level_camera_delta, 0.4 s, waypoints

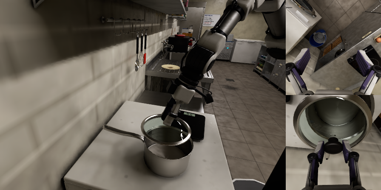R 98 303 473, -34 94 0, -1 0 -100, 39. L 470 21 75, 0 100 0, 50 0 -86, 96. Camera 482, 2 42 91, 100 -4 0

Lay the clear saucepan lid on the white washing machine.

R412500641500511500491 L499500502500500500500
